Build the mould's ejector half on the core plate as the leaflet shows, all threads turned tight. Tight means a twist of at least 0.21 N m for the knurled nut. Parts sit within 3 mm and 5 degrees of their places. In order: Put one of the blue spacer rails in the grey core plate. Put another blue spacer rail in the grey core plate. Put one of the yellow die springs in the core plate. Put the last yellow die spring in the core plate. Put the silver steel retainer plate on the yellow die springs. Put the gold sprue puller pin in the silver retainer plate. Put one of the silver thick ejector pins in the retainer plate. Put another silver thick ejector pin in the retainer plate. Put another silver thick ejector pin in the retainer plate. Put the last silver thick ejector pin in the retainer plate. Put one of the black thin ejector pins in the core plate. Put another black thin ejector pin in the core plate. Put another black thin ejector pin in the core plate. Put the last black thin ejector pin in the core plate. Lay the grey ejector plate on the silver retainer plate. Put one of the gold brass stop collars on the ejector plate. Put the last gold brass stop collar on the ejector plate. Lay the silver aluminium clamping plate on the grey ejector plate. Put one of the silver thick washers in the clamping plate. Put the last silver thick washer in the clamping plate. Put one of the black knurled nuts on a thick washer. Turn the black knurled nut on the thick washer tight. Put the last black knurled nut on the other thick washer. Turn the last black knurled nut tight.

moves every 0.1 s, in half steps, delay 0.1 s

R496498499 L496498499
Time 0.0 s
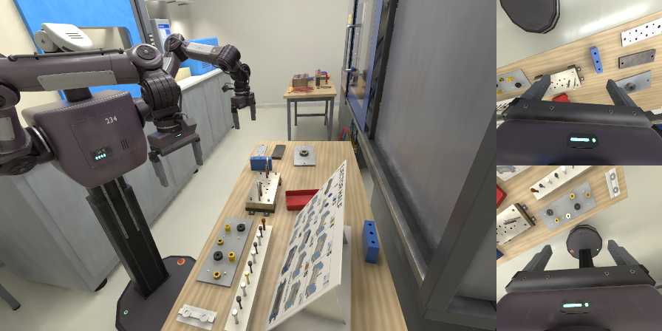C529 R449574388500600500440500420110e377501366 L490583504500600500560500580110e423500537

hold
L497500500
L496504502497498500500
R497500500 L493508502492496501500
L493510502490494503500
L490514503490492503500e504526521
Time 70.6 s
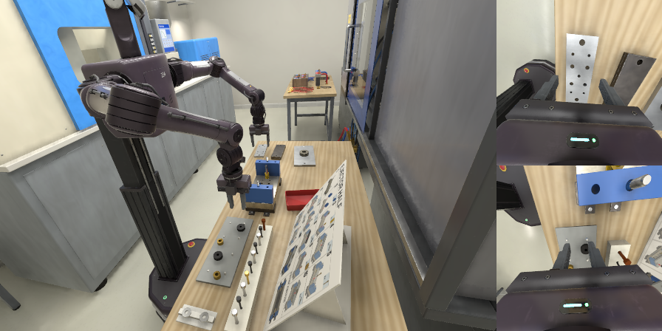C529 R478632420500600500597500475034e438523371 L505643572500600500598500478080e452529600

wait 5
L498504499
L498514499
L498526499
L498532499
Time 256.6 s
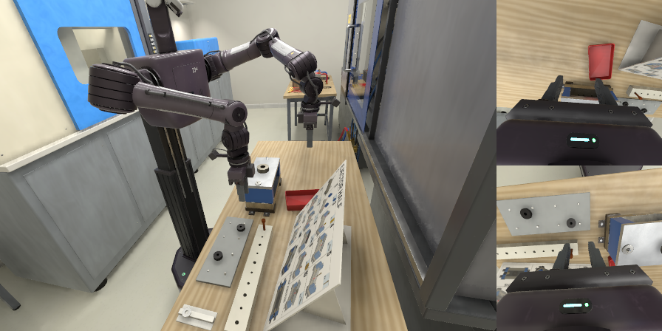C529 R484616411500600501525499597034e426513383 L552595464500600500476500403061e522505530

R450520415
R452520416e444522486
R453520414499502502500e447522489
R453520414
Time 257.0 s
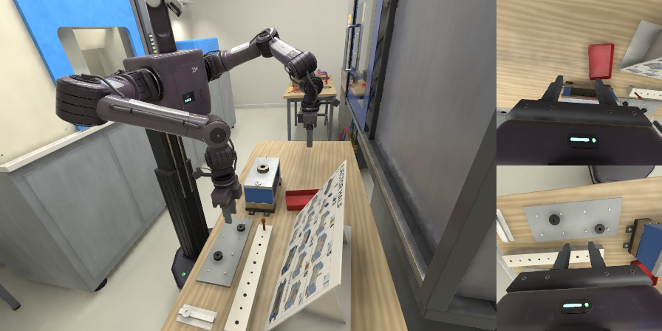C529 R473621392500600501526499596034e410517379 L552595464500600500476500403061e522505530

R452518416
R452518416e457522496
R453518417498502499500e467518499
R452520416e477510500
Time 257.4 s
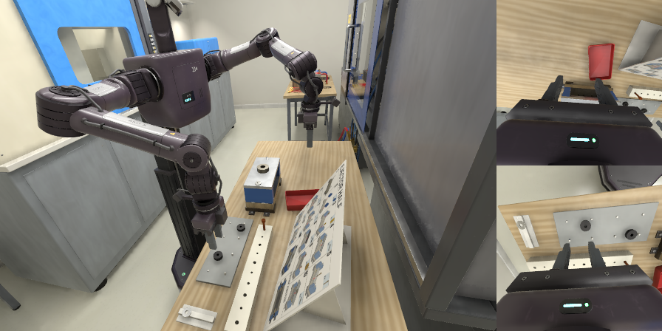C529 R463626372500600501527499596034e398521378 L553595464500600500476500403061e522505530

R455518416e489510501
R453518414e491516498
R453518414e499518502
R456522424500502500500
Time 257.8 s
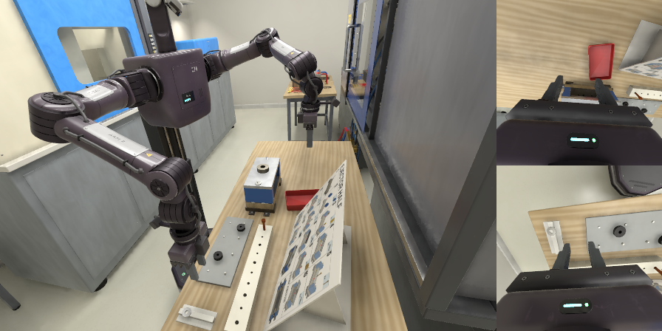C529 R452631352500600500528500596034e393524378 L552595464500600500476500403061e522505530

R463524437
R474528456
R487532477
R495528493
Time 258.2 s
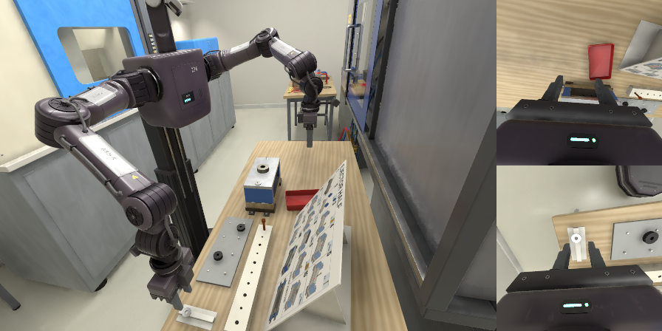C529 R445637339500600501529499596034e395527378 L552595464500600500476500403061e522505530

R499518502
R499510504
hold
hold
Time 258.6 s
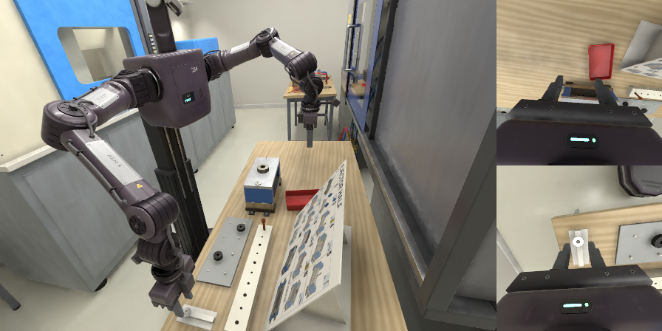C529 R445642338500600501528499596034e397529378 L553595464500600500476500403061e522505530

hold
hold
hold
R499496504
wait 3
R499504502
R499512502
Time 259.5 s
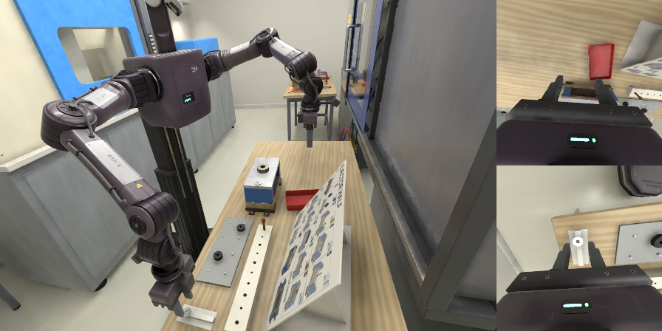C529 R445642338500600501528499596034e397529378 L552595464500600500476500403061e522505530

R499520502
R497526500
R497522500
R498516503
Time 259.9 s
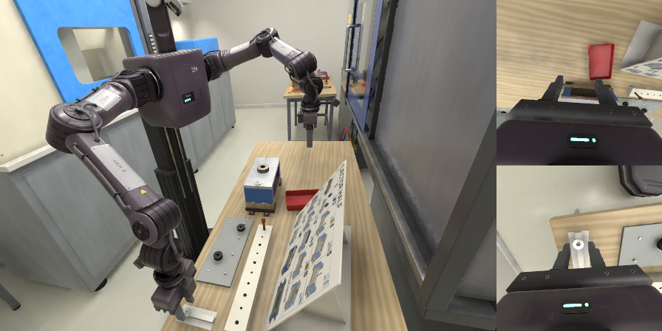C529 R445646338500600501528499596034e399531378 L552595464500600500476500403061e522505530

hold
hold
hold
R498498503498500499466
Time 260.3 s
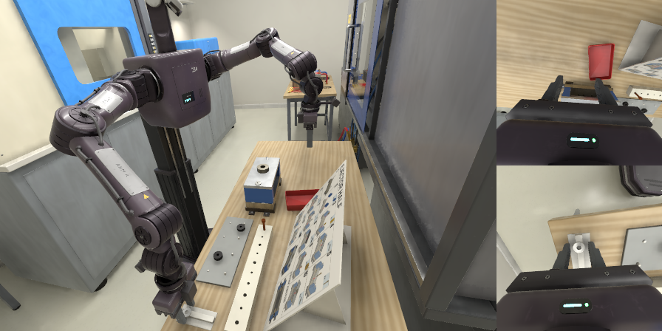C529 R445649338500600501528499596034e400532378 L552595464500600500476500403061e522505530

hold
hold
R500496503
hold
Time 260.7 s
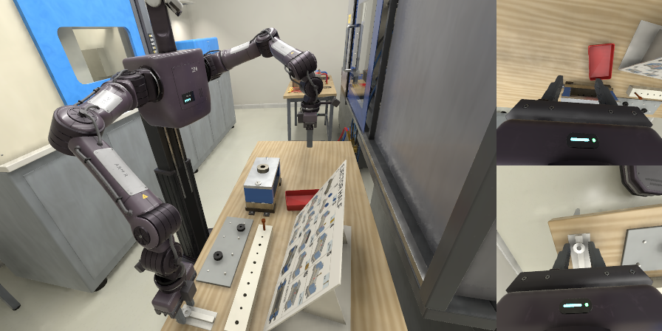C529 R445649338501600500528500596034e400532378 L552595464500600500476500403061e522505530

hold
hold
hold
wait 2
R499484504
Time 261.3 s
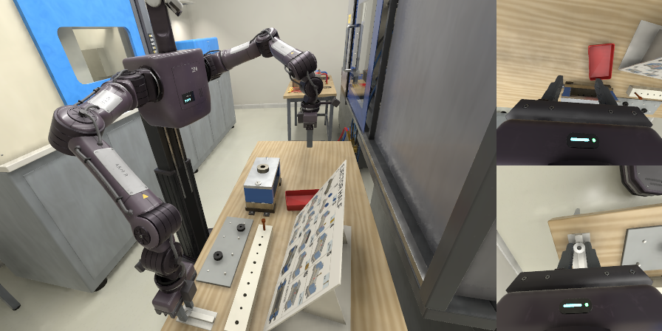C529 R445649338501600500528500596022e400532378 L552595464500600500476500403061e522505530

R501468508
R507454523
R515448542
R526454567
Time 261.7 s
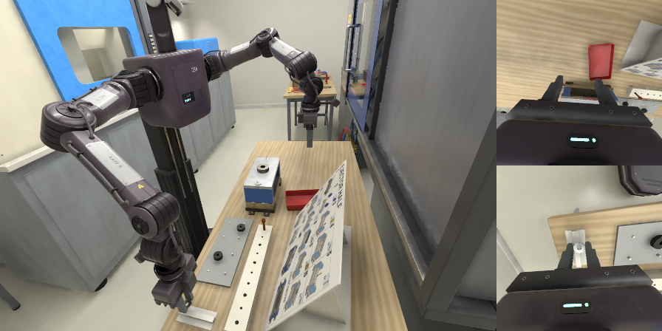C529 R447641341501600500528500596022e396529378 L552595464500600500476500403061e522505530

R534466583
R539472590
R541474594502498501500
R539474595
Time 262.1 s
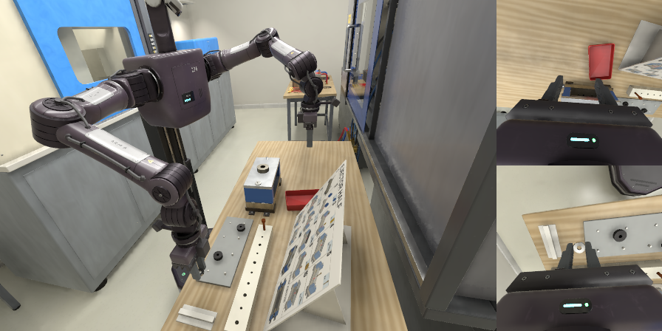C529 R454634359501600500528500596022e392527378 L552595464500600500476500403061e522505530

R538474594
R539474595
R539474595
R538474594500498500500
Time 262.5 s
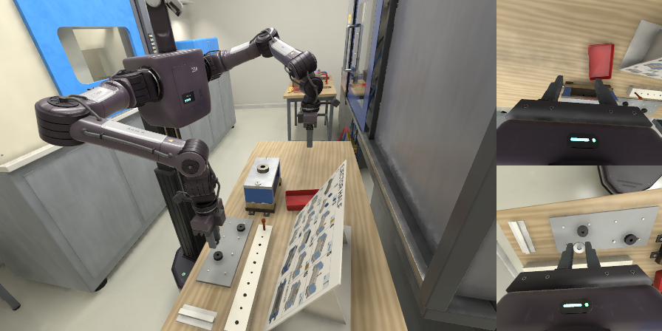C529 R463629380500600500528500596022e396526378 L552595464500600500476500403061e522505530

R539474595e557490499
R539474595e564488503
R539474592e565492508
R538474594e571494513
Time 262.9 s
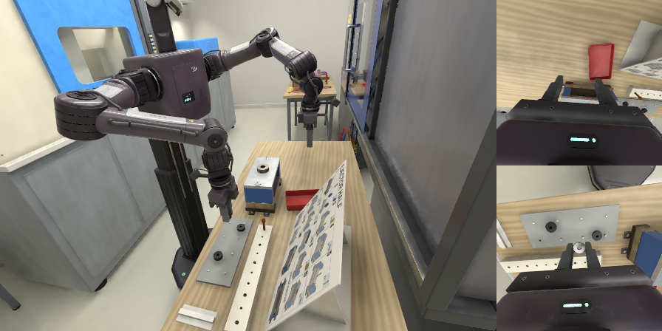C529 R473623400500600500527500596022e407524378 L553595464500600500476500403061e522505530

R539474595
R538474594500498500500
R538474594e583490530
R538476594e590472538 Le497502490
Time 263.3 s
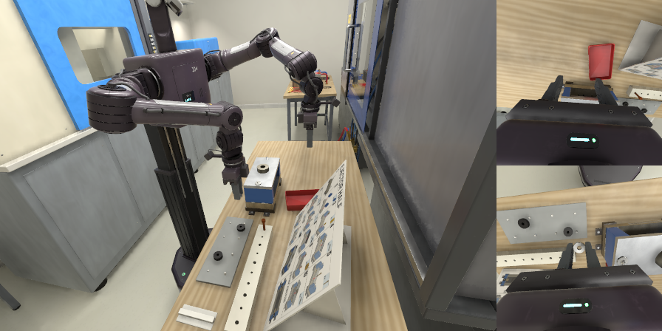C529 R481618421500600500526500597022e422523381 L553595464500600500476500403061e522505530

R541476594e589462545 L499498504
R541476594e589458558
R538480594e579476558
R539478595e574482564
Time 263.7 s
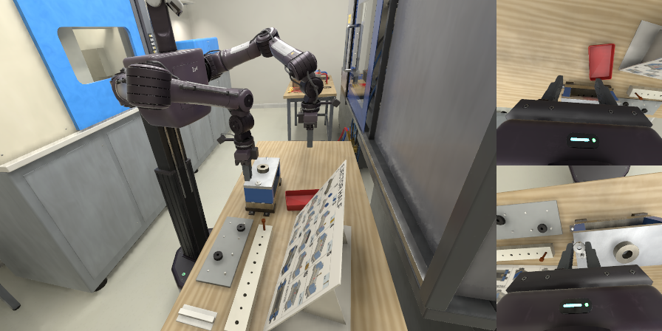C529 R491613441500600500526500597022e441515391 L553596464500600500476500403061e522505530

R539478595501498498500e569476570
R539478592e564480577
R537478591e557490576
R538478594e553496581
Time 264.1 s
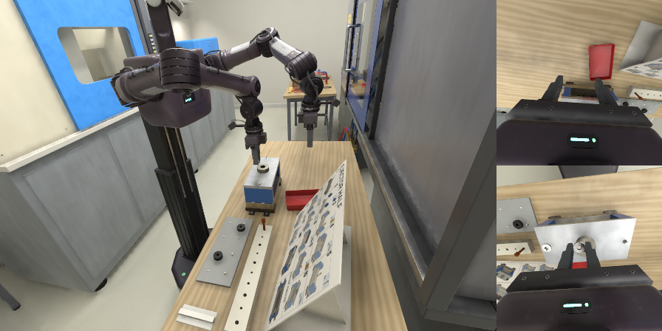C529 R500608462500600500525500597022e457510406 L553595464500600500476500403061e522505530

R536480593e546480587
R532486582500498500500e537482583
R528494568e528496568
R518508545e520510546
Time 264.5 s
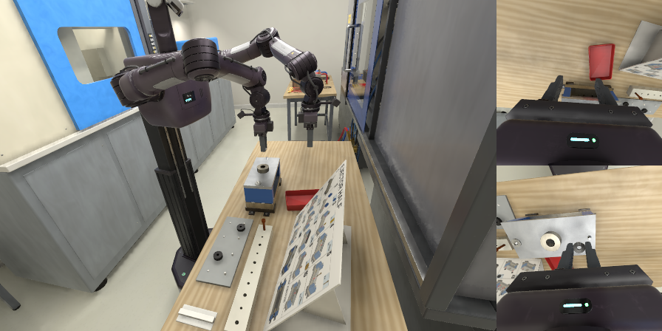C529 R508605482500600500524500597022e467507425 L553595465500600500476500403061e522505530

R508520522e513518526
R501520506
R497514500
R496506499
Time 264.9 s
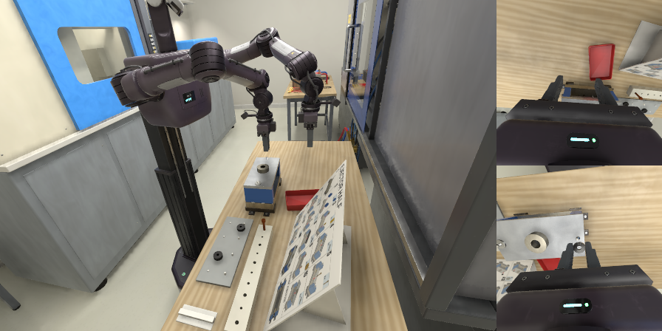C529 R511609486500600500524500597022e470509432 L553595465500600500476500403061e522505530

hold
hold
hold
hold
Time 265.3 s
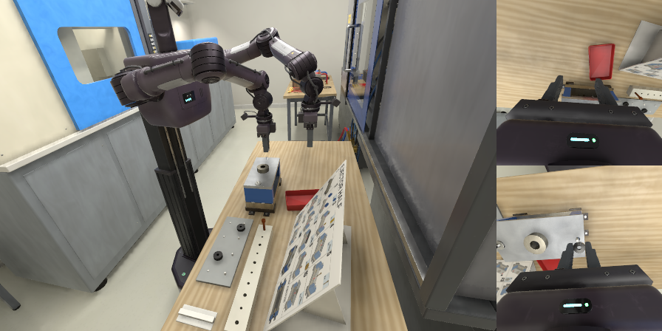C529 R510609487500600500524500597022e470510432 L553595465500600500476500403061e522505530

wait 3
R495500496
hold
R495500496
hold
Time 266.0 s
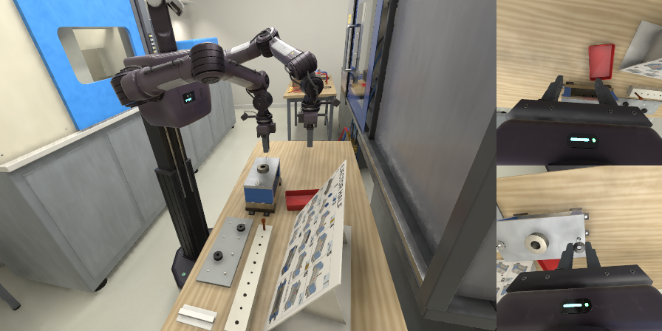C529 R510610486500600500524500597022e470510431 L553595465500600500476500403061e522505530

hold
hold
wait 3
R497510500
R497520500
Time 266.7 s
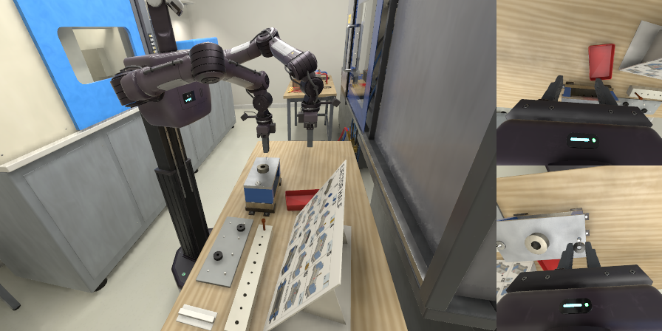C529 R510610486500600500524500597022e470510431 L553595465500600500476500403061e522505530

R496524499
R497522498
R498518499
R497510500
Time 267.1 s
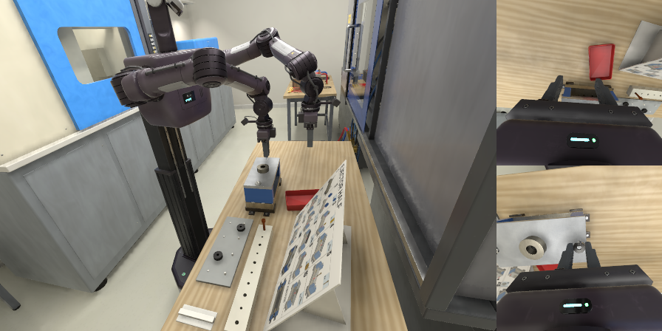C529 R510615486500600500524500597022e471513432 L553595465500600500476500403061e522505530

R496508499
R496508499
R498506499
R497506500
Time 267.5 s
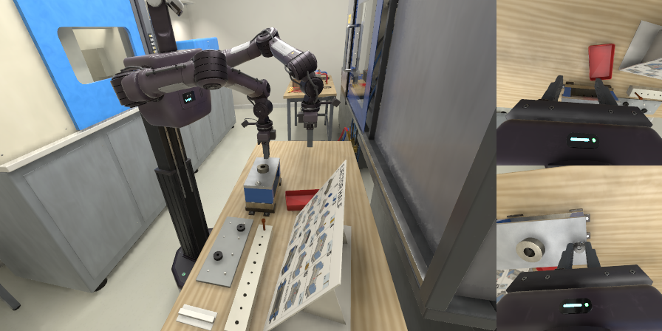C529 R510617486500600500525500597022e471515432 L553595465500600500476500403061e522505530

R497504500
R497500500
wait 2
R497502500
R497506500
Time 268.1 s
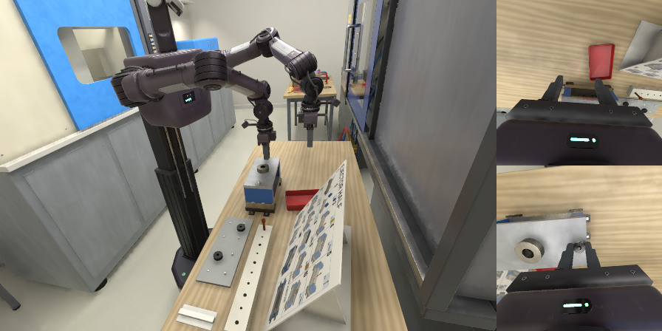C529 R510618486500600500524500597022e471515432 L553595465500600500476500403061e522505530

R497508500
R497506500
hold
hold
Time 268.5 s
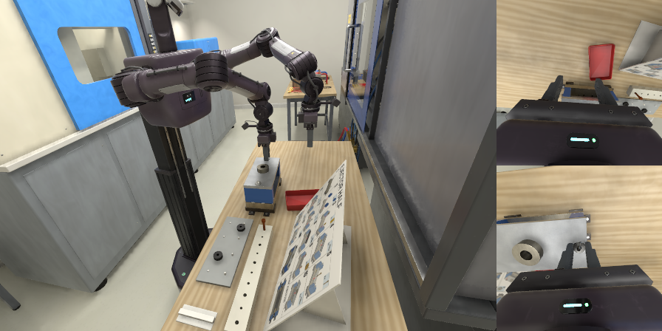C529 R510620486500600500524500597022e471516432 L553595465500600500476500403061e522505530

hold
R497498500501500498511
hold
hold
hold
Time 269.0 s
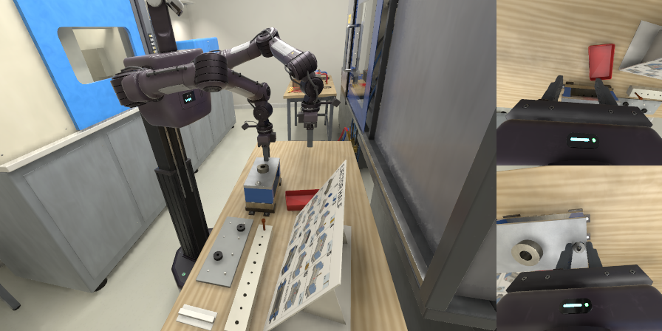C529 R510620486501600500524500597033e471516432 L553595465500600500476500403061e522505530

R498496499
R497482498
R497468498
R497464500
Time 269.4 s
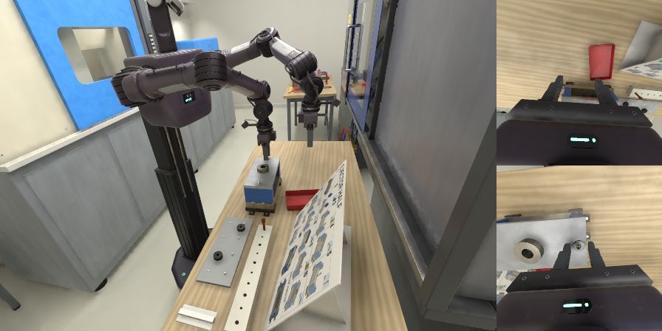C529 R510617486501600500524500597033e471515432 L553595465500600500476500403061e522505530

R497470500
R496484499
R496496499
hold
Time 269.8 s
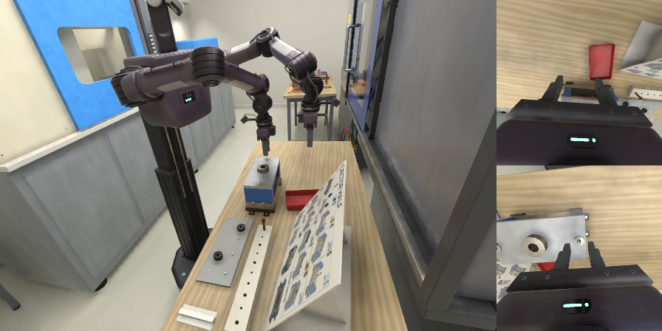C529 R510612486501600500524500597033e470512431 L553595465500600500476500403061e522505530

hold
R493498487500492500511
R485494470500484500500
R474494446500470500500
R467494425500458500500
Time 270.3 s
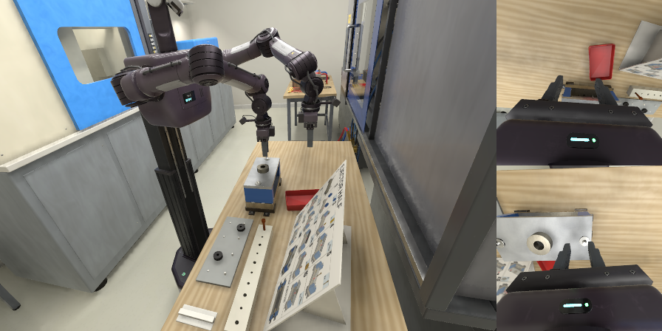C529 R508612481501600500515500599033e469511428 L553595465500600500476500403061e522505530

R462496413500450500500e462468439
R458498408500446500500
R459498406500446500500
R461500408499446502500
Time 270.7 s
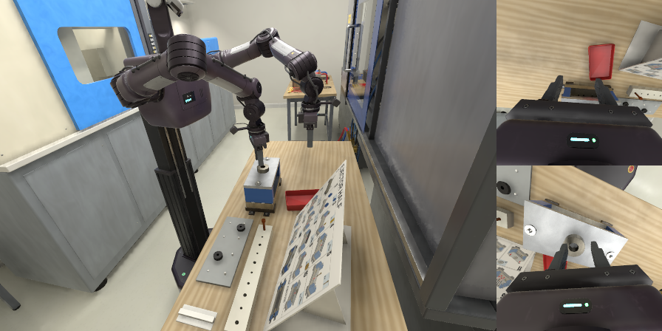C529 R500612462501600500476500597044e461504414 L553595464500600500476500403061e522505530

R460502409499444502500
R460506409500444500500
R461512410500446500500
R463520412500448500500e445522444
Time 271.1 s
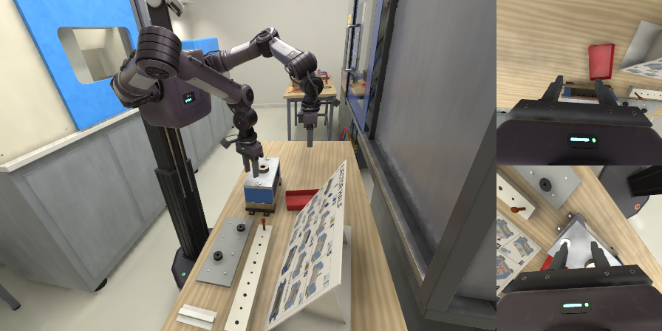C529 R492613441500600500439500579044e448500402 L553595464500600500476500403061e522505530

R465532416500450500500e443554437
R465544419499452502500e445566444
R467552423497454500500e449568455
R469558430498456499500e452568464
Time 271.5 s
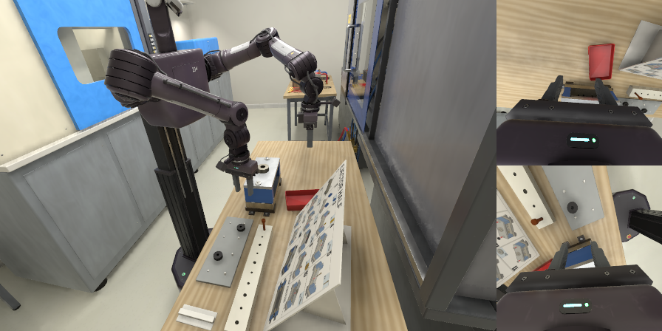C529 R484621422500600500414500551044e435508389 L553595464500600500476500403061e522505530

R472558442500462500500e457564474
R479554455500472500500e470554484
R487548474498482499500e489540494
R495538491498492499500
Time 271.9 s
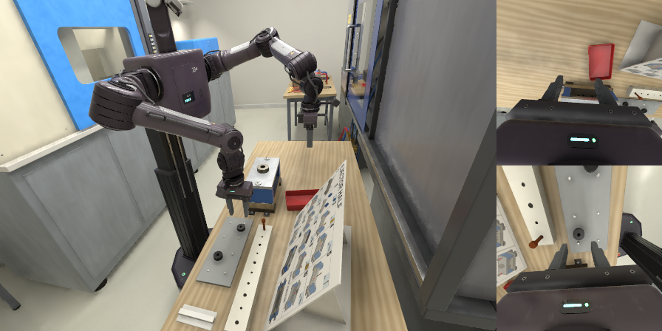C529 R479634410500600500404500528044e424522382 L553595464500600500476500403061e522505530

R498526499
R500514503
hold
R498500503500498500500
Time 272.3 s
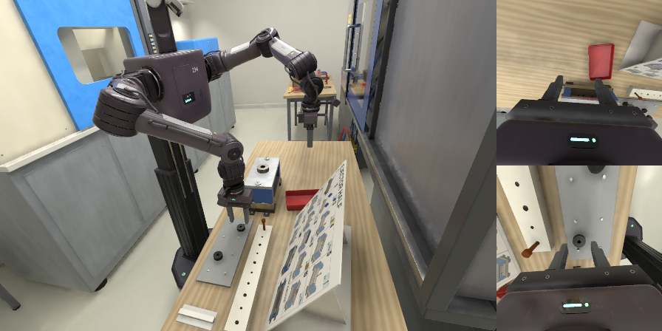C529 R479640409500600500403500526044e425526382 L553595464500600500476500403061e522505530

hold
hold
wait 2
R501498506
R502498507
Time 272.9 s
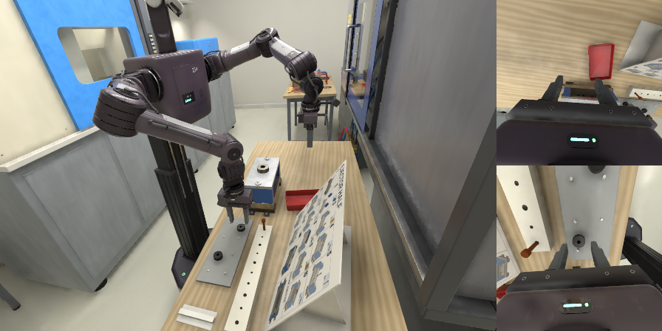C529 R479640409500600500403500525044e425526382 L553595464500600500476500403061e521505530

hold
hold
hold
R499506502
R499516502
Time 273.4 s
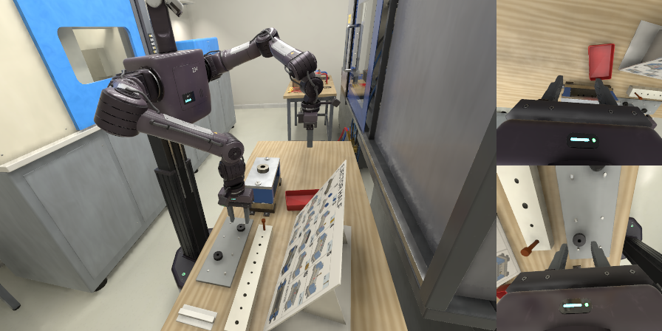C529 R479640410500600500403500525044e425526382 L553595464500600500476500403061e521505530

R499528502
R500536500
R499532502
R499520502
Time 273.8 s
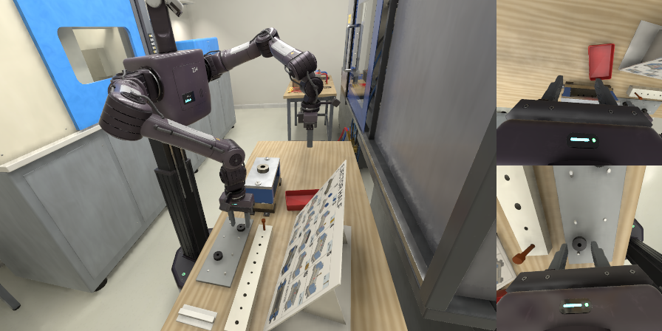C529 R479646409500600500403500525044e427529383 L553595464500600500476500403061e521505530

R497508500
hold
R499498502
hold
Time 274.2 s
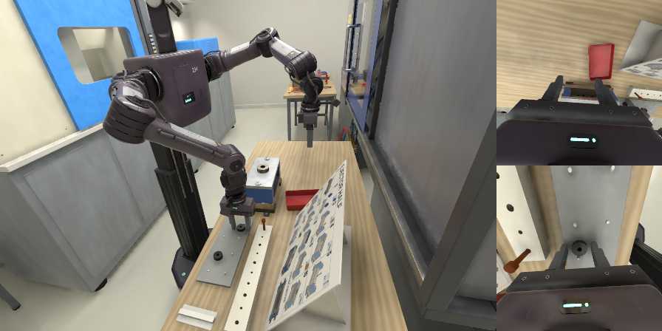C529 R479649409500600500403500525044e428531384 L553595464500600500476500403061e522505530

R499498502500500500460
R499498502500500500460
R499498502500500500460
hold
R500498503500500500464
hold
